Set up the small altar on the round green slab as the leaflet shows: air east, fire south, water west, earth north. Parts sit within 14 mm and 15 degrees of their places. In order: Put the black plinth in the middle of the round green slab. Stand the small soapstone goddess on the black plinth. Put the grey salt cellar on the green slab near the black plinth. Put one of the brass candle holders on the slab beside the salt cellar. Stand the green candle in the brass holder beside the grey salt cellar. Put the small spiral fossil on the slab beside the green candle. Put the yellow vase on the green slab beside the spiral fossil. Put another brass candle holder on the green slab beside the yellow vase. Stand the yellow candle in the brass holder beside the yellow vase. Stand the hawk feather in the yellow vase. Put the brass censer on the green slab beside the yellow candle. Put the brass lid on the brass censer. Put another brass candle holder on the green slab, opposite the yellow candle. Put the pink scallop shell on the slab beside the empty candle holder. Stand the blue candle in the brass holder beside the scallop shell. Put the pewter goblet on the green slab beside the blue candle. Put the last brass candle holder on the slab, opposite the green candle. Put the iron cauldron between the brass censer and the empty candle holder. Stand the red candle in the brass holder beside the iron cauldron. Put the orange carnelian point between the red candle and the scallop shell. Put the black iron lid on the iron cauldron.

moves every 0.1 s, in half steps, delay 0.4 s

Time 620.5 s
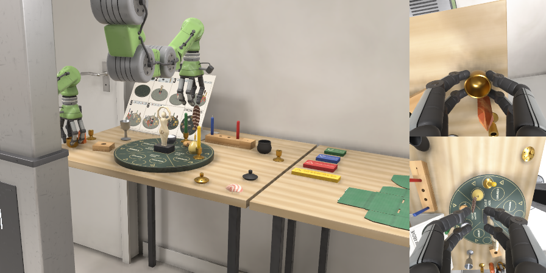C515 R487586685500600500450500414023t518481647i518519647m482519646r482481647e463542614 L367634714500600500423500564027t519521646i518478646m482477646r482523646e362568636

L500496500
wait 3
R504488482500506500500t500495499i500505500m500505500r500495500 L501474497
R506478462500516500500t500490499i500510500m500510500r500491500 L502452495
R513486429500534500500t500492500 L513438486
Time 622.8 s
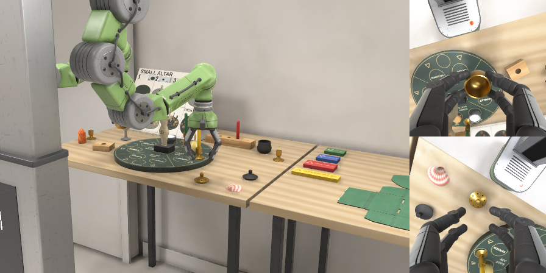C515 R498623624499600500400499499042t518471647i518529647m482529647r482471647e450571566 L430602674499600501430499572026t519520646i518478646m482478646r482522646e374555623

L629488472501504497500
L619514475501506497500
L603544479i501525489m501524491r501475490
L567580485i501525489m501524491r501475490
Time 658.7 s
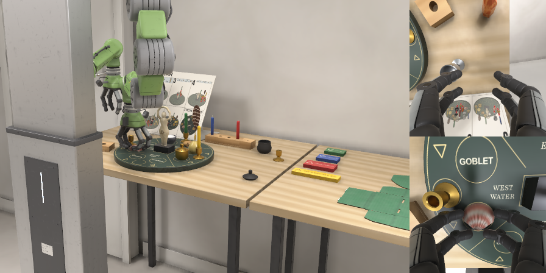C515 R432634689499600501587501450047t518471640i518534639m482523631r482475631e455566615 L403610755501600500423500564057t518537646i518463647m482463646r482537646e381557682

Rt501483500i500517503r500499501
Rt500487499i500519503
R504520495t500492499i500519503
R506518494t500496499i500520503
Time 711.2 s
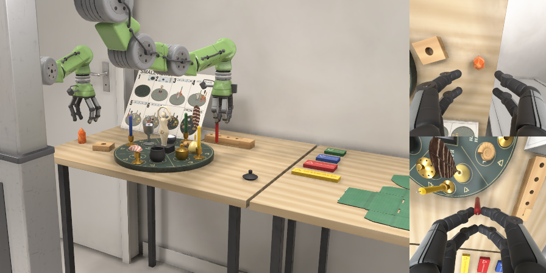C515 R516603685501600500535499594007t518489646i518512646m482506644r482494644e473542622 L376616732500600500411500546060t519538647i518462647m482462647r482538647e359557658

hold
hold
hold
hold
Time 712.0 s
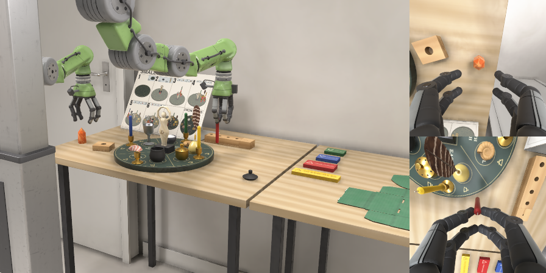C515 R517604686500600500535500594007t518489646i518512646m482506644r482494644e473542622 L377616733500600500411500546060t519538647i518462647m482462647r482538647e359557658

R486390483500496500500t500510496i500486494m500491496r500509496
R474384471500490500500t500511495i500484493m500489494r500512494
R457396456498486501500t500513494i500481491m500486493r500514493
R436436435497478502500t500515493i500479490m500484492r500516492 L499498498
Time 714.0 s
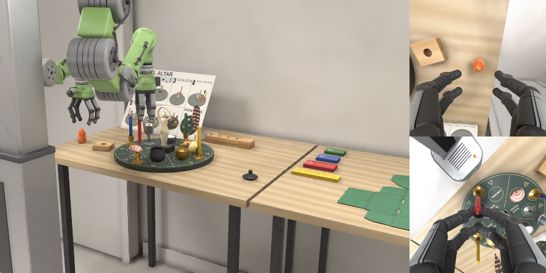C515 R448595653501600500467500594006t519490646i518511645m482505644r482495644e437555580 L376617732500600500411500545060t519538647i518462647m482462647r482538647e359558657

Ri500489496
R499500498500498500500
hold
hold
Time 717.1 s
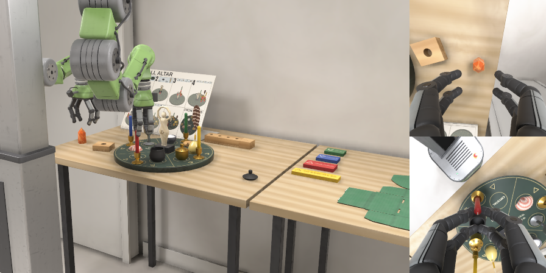C515 R446608653500600500465500594007t519489646i518512646m482506645r482494645e437561578 L376617732500600500411500545060t519538647i518462647m482462647r482538647e359557657

Ri502489496
Rt500504498i501494497m500496498r500504498 L499510498t500495500i500505500m500505500r500495500
R501502497t500501500i500499500m500499500r500501500 L498534497t500489500i500511500m500511500r500489500
Rt500499500i500501500m500501500r500499500 L498552497t500488500i500512500m500512500r500488500
Rt500498500i500501500m500502500r500498500 L499556498t500487500i500513500m500512500r500488500
R499500498t500498500i500502500m500502500r500498500 L499544498t500487500i500513500m500512500r500487500
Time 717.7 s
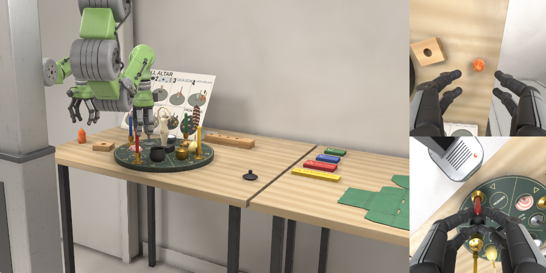C515 R446608653500600500465500594007t519489646i518512646m482506645r482494645e437561578 L376617732500600500411500545059t519538647i518462647m482462647r482538647e359557657

R499496498t500497500i500503500m500503500r500497500 L501522497503500501500t500497499i500503499m500503499r500497499
R499486498t500492500i500508500m500510501r500489501 Lt500493497i500511496m500511496r500489496
R501472497t500492500i500508500m500512501r500487501 L500498496t500486494i500521491m500519492r500481492
R501464497t500494500m500511501r500489501 Lt500479491i500528487m500526488r500474488
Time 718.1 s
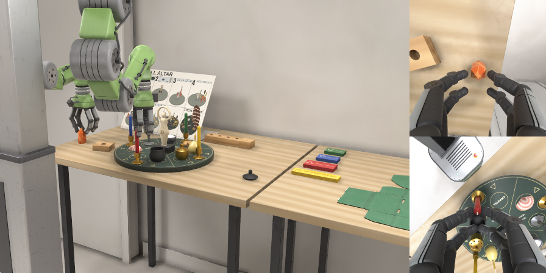C515 R446608653500600500465500594011t519486646i518513646m482508645r482492645e437562578 L375629732500600499411500545026t519521647i518478647m482477647r482522647e359561657

R501464497 Lm500518491r500481491
R499470498r500497500 Lt500479491i500529487m500513494r500487494
Lm500513495
Ri500501500r500499500
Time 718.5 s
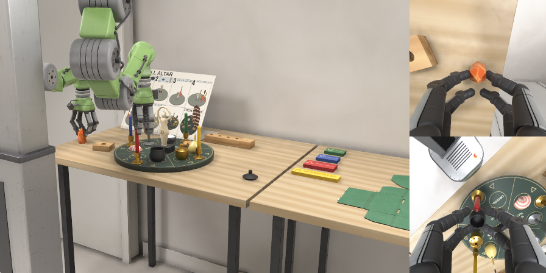C515 R446603653500600500465500594027t519478646i518521646m482520646r482480646e437559579 L375630732500600500411500545022t519519646i518481646m482494640r482506641e359561656

R501500497
hold
R509500495t500494500i500506500m500506500r500494500 L501490497
R529504491 L501472497
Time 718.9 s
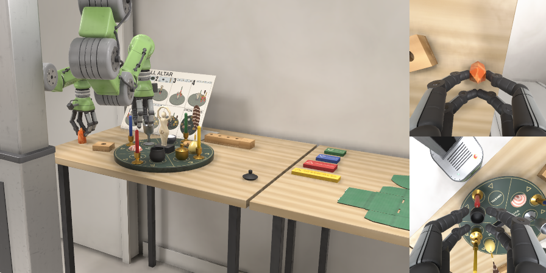C515 R446600653500600500465500594029t519477646i518523646m482522646r482477646e437557579 L375630732500600500411500545022t519518646i518481646m482495641r482506641e359561656

R557512484m500505500r500495500 L505458488500496500500
R587520476 L515458466500490500500
R610524470 L528464440500480500500
R619524467 L545474408499470498500
R621526466 L555482389497462499500
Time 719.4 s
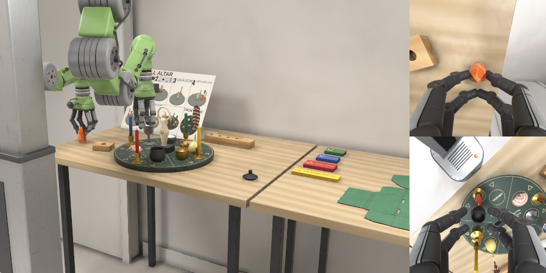C515 R450600652500600500465500594040t519472646i518528646m482527646r482473646e438558579 L375626732500600501410500544022t519518646i518481646m482495641r482506641e359560655

R624526467e529500516 L562488382498458501500e500500454
R625526469e537500521 L570490387498458501500
R623526470e543498524 L578492394499458498500e496500461
R623526470 L587494403497456499500
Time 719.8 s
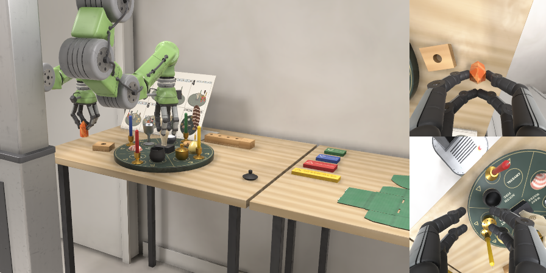C515 R470605648499600500465500594041t519471646i518529646m482528646r482471646e440559579 L381620720500600501405500532022t519518646i518481646m482495641r482506641e359561645

R625526469 L600492412497456499500
R625526469 L608492423499456498500
R623526470 L616492433498458497500
R620526469 L616496441498460497500
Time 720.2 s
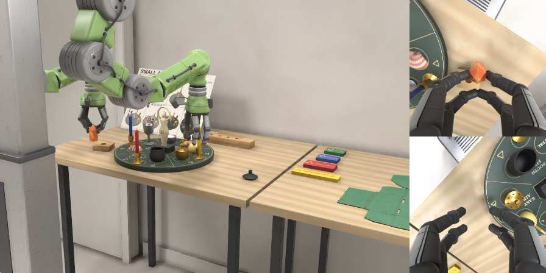C515 R499612640499600500465500594041t518471646i518529646m482529646r482471646e451559584 L398617695499600501400499498022t519518646i518481646m482495641r482506641e357561628

R612532471 L606504447499462498500
R593534478 L582514458499470498500
R558534485 L548530475498482497500
R527524491 L519538489498492497500
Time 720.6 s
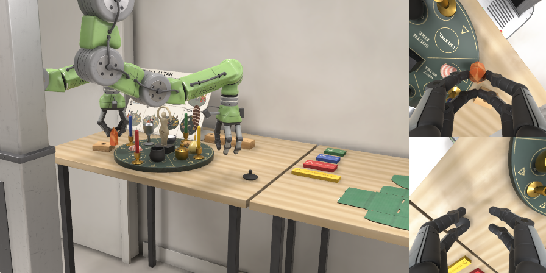C515 R526618634499600500465500594041t519471646i518529646m482529646r482471646e466558589 L421616680499600501405500467022t519518646i518481646m482495641r482506641e364557629

R505510497 L503534496
L496524497
hold
R498498501
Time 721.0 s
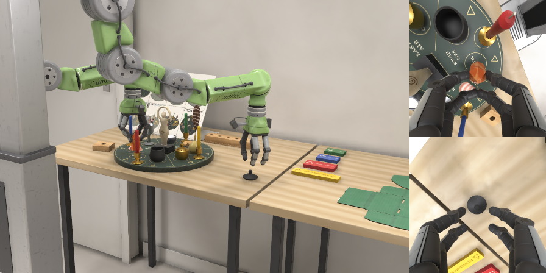C515 R542625630499600500465500594041t519471646i518529646m482529646r482471646e476556591 L436619673499600501413500451022t519518646i518480646m482495641r482506641e370556631

hold
hold
hold
hold
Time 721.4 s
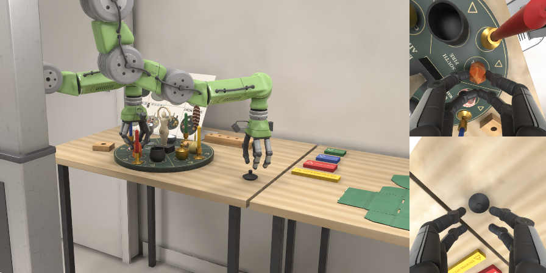C515 R543626629500600500465500594041t519471646i518529646m482529646r482471646e476557591 L436625672500600500413500450022t519518646i518480646m482495641r482506641e371558631

hold
hold
hold
R496496500 L497500502
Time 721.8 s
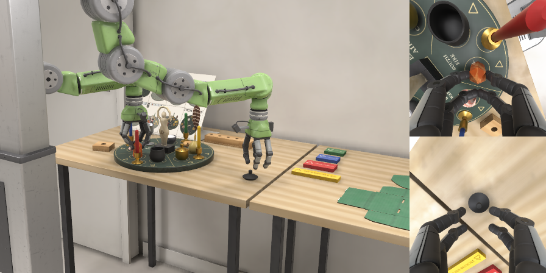C515 R543626630500600500465500594041t519471646i518529646m482529646r482471646e476557591 L436625672500600500413500450022t519518646i518480646m482495641r482506641e371558631

hold
hold
hold
R497512502t500505500i500496500m500495500r500505500 Lt500488496i500517494m500507497r500492497
R495528503t500510500i500490500m500490500r500510500 L497502499t500499500i500502500m500501500r500499500
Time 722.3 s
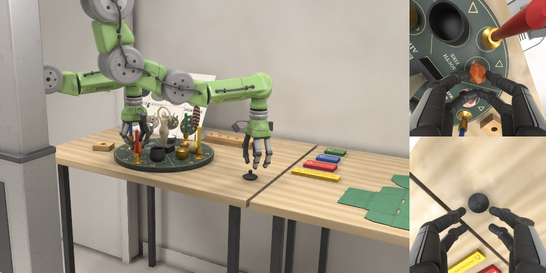C515 R543626630500600500465500594041t519471646i518529646m482529646r482471646e476557591 L436625673500600500413500450022t519518646i518481646m482495641r482506641e371558631

R495532503t500512500i500489500m500489500r500512500 Lt500501500i500499500m500499500r500501500
R497526502t500512500i500489500m500488500r500512500 L497500499t500501500i500499500m500499500r500501500
R497516499t500501500i500498500m500498500r500502500 L496498497t500502500i500499500m500498500r500502500
R497504499t500505498i500491497m500492497r500508497 L497492499t500502500i500498500m500498500r500502500
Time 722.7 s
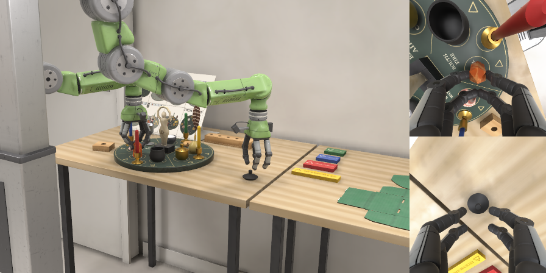C515 R543628630500600500465500594037t519474646i518527646m482526646r482474646e476557591 L436625673500600500413500450023t519519646i518480646m482494642r482506642e371558631

Rt500512495i500483493m500483493r500517493 L497474499t500508500i500492500m500486502r500513502
Rt500519492i500475488m500475488r500525488 L497458499t500510500i500489500m500480503r500519503
Ri500478490m500481491 L497454499i500492500m500482503r500518503
Rr500516492 L497460499t499503500i500497500m500488502r500512502
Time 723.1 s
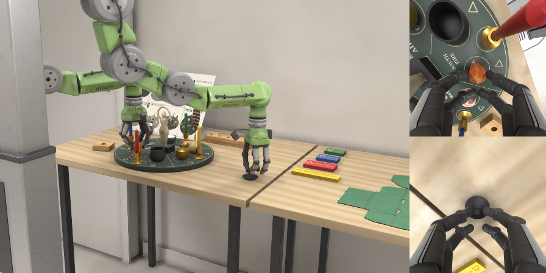C515 R543633630500600500465500594016t519484646i518517646m482516646r482484646e477558592 L436625672500600500413500450027t519521646i518478646m482492642r482508642e371558631

L497476499
Ri500478489 Lm500497501r500503501
Rm500484492 L497498499m500498501r500502501
hold
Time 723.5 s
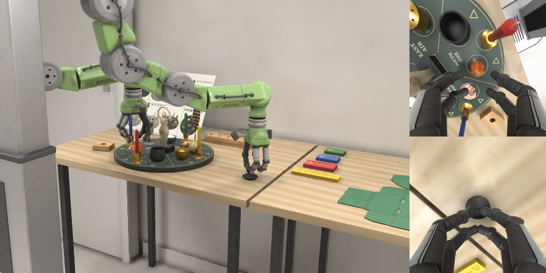C515 R543633630500600500465500594007t519489645i518512645m482505642r482495642e477558592 L436616672500600500413501450047t519531646i518468647m482472646r482528646e371555631

R497494499 L496496500
R497474499 L491484505
R496454500 L481470515
R482442505 L461464536
R463442512 L438462558
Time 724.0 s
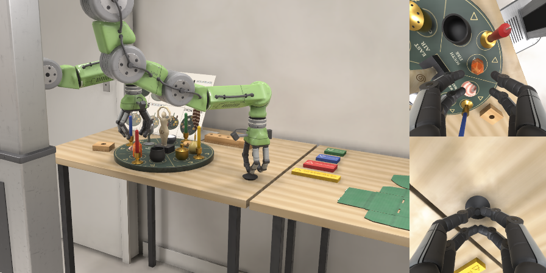C515 R543633630500600500465500594007t519489645i518512645m482505643r482495643e477558592 L436615673500600500413500450047t518531646i518468647m482469647r482531647e371555631

R428450522 L425464570
R396460536 L419468576
R378472541 L415472578
R375478543 L418472578
